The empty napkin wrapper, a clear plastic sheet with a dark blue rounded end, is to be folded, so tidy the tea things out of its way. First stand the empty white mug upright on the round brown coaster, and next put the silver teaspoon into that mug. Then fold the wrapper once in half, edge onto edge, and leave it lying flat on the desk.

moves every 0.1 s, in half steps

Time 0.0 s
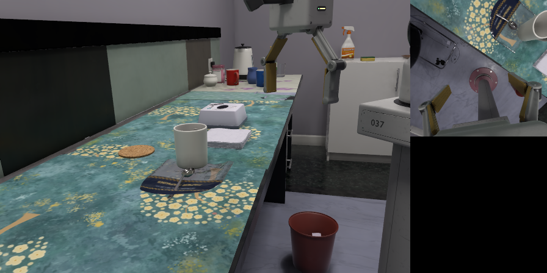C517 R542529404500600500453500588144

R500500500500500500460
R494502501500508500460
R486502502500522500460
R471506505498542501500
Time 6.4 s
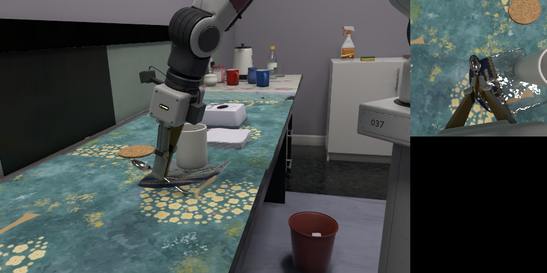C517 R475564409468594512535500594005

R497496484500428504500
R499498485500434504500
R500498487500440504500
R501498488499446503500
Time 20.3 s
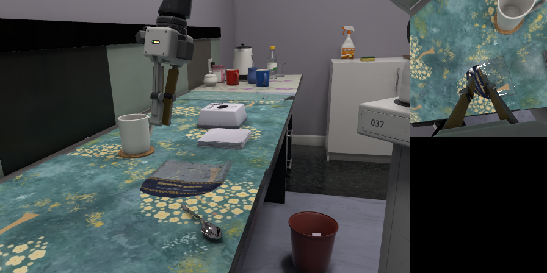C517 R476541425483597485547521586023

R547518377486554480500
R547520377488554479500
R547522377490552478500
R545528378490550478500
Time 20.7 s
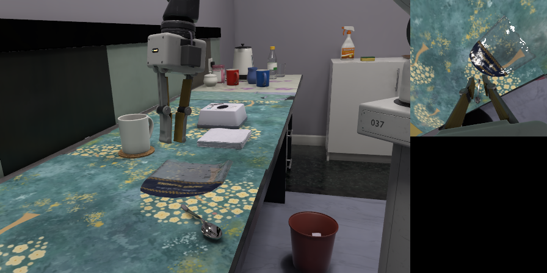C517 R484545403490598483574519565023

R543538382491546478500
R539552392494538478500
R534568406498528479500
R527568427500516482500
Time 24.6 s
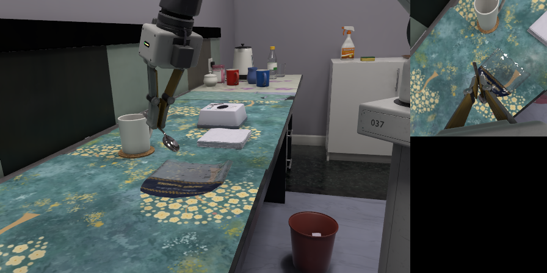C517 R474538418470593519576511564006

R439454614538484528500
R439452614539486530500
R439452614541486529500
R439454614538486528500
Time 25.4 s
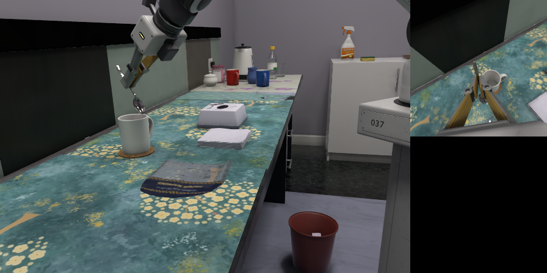C517 R453523458439565546561502579006

R445514607514494511500
R456520584
R469520560
R484512532
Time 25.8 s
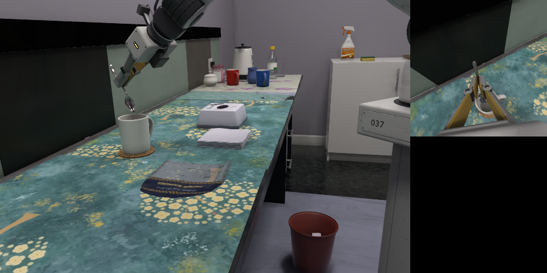C517 R445525473435559548559500581006

R492508515
hold
hold
hold
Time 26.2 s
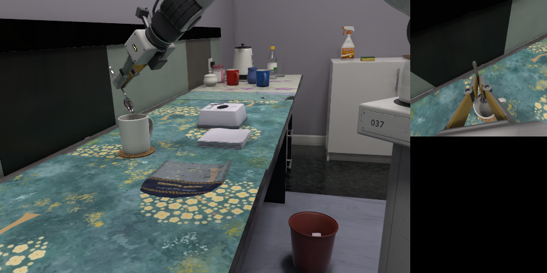C517 R444526475435559548559500581006

R504514498
R508530494
R512554492
R514568489
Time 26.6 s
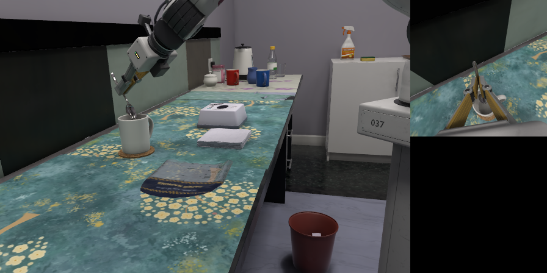C517 R445532475435559548559500581006

R517578489
R516576488
R514570489
R513560489
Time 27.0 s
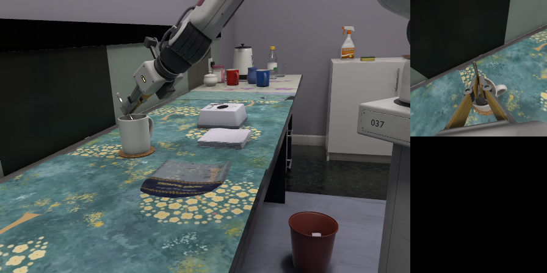C517 R448545473435559548559500581006

R510546493
R506532495498500501510
R504518498
R502508499
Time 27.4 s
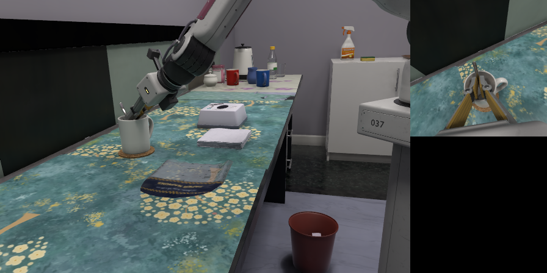C517 R449551472435559548559500581006

hold
hold
hold
hold
hold
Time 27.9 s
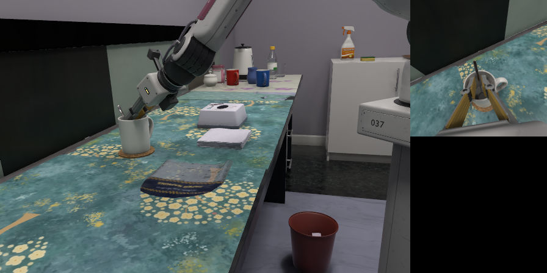C517 R449551472435559548559500581016

R512484492500500500506
R524466482
R544440467
R558428459501500497500
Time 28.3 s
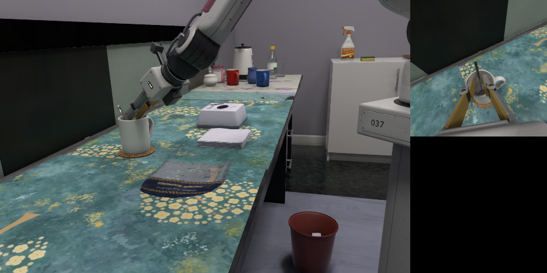C517 R452547470435559548559500581022

R564432449495498489500
R563448447488496479500
R557466448484494472500
R548480452483492470500
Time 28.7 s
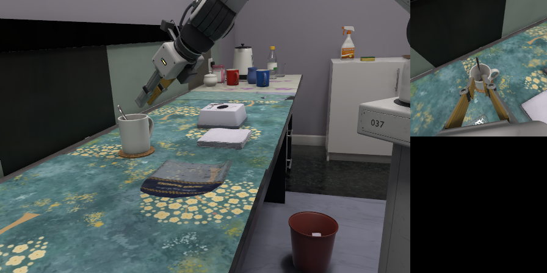C517 R464536460439567543557499582022

R539492457482492471500
R533498462482492471500
R530500466482492471540
R534502464483490468540
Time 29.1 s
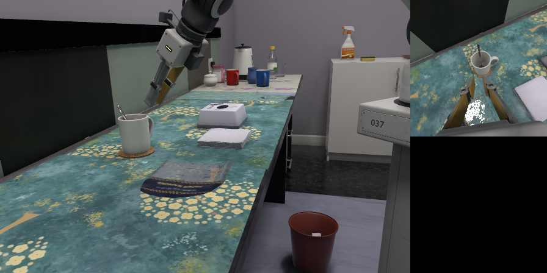C517 R470535453450580533553498585022

R536504460483486466540
R538506455483480466540
R539510452485476465540
R542518449490462465540
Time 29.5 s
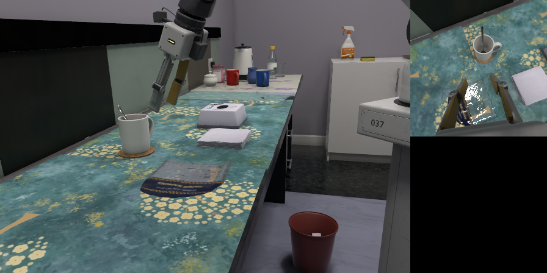C517 R476535446464591521544497590064

R544528448494448465540
R543538450500434469523
R538542455505428473500
R535544457508424476500
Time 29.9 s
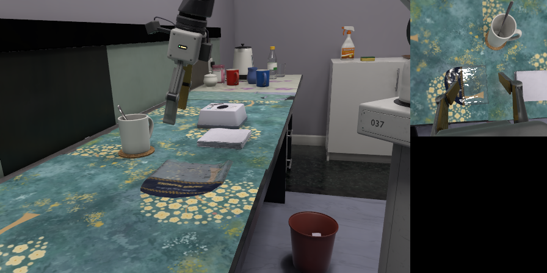C517 R483540438476596511515493599105

R532546460508424480500
R532546460507422481500
R533546462505422482500
R532544460505422482500
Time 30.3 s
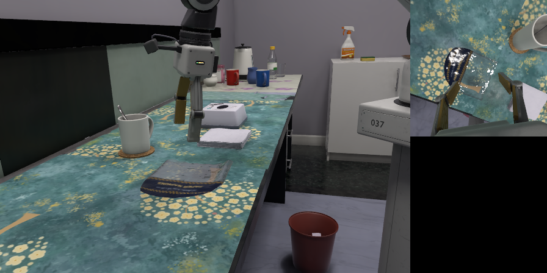C517 R489549430485599506463489592105

R532544460504422485500
R533544462502422486500
R533546462500422487500
R531542463499426485500
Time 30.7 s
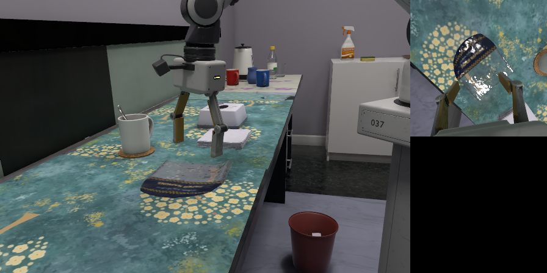C517 R495557424492600502424493565105

R529540464498430487500
R525532473499442489500
R516524479498456492500
R510514489
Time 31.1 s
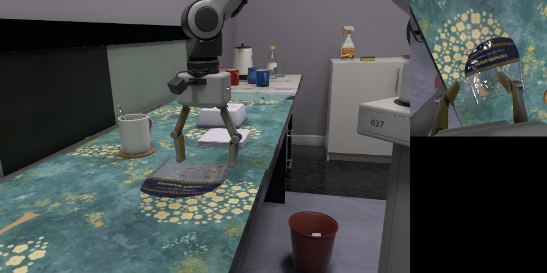C517 R499563418499600500406499533105

R504506494499490498500
hold
hold
R500500500500500500500
hold
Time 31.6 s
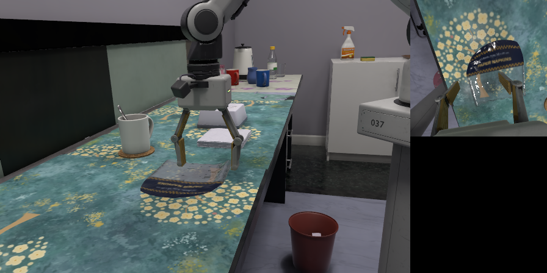C517 R499563417500600500404500529105

R500512500
R498524501499502498500
R498536501498504496500
R498540501
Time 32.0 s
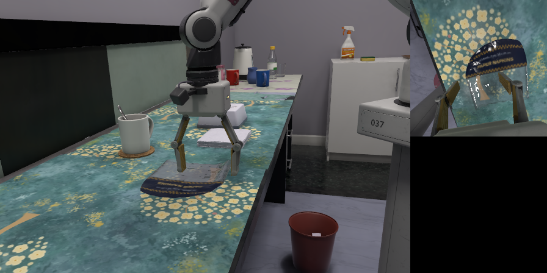C517 R499568418501600499405501530105

R500536500
R500528500
R508516494500494500500
R520508486500486500500
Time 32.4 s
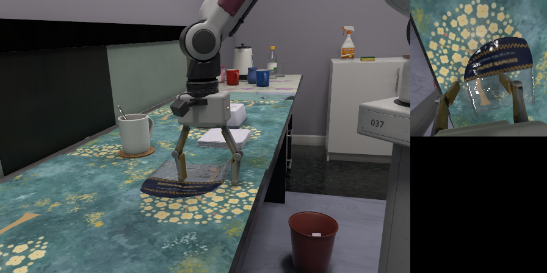C517 R500572417501600499404502529106

R537504475502474499500
R552502466501464497500
R562502459499458498500
R568502456499454498500
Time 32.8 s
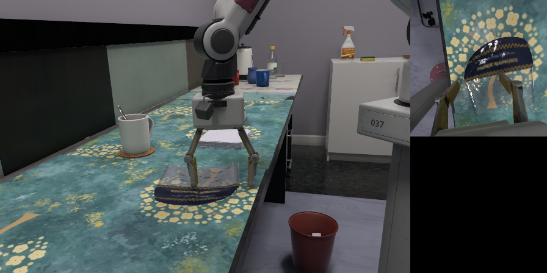C517 R508572411501600500400501508105

R568502456499454498500
R565502455501452497500
R562502454501452497500
R562502454501452497500
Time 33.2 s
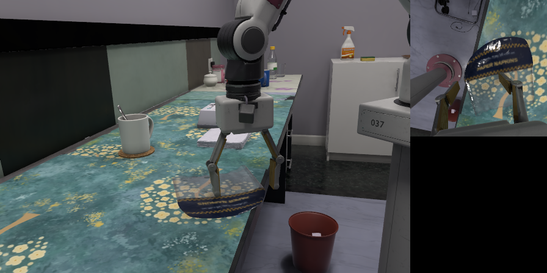C517 R519572403501600501402501480106

R559502456499456498500
R554502460499460498500
R541502469499468498500
R530502479501478497500
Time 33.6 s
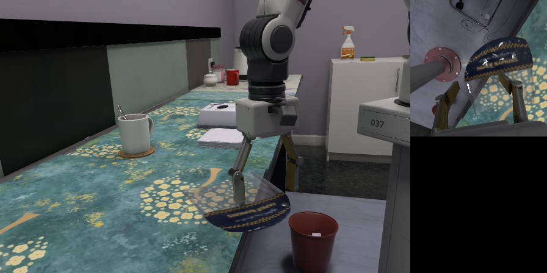C517 R528572397501600501409501458105

R514502489501488497500
R506502495
hold
hold
hold
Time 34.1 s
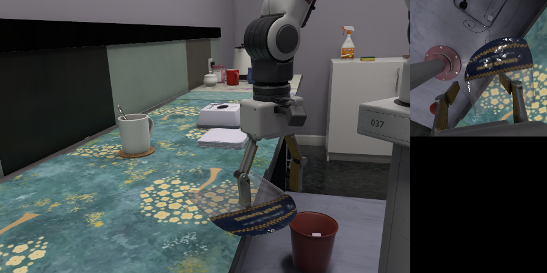C517 R529572396501600501411501455105

R501506502495500507500
R501512502490500516497
R501518502484500528500
R501522502482500536495
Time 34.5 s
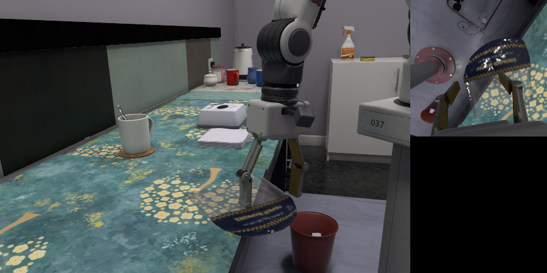C517 R529573396493600496411492455105

R501522502481500538500
R501524502481500538492
R497524499479502539500
R500526500481502538493
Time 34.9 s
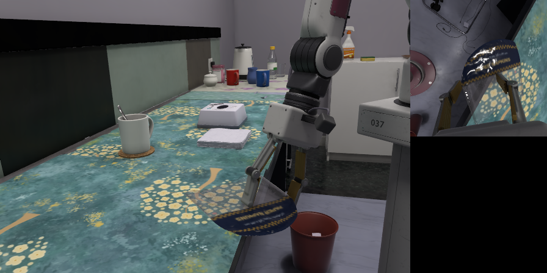C517 R528576395465592482418461458090

R496524497481500538500
R496524500482500536492
R492520497482500536500
R495520498483500533491
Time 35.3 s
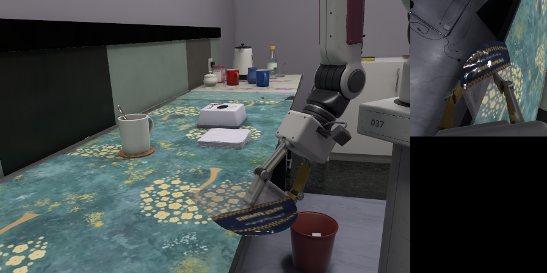C517 R527578395444577471431437465076

R492516497484500532500
R495518498485500529489
R492514497485500529500
R495518498485500525493
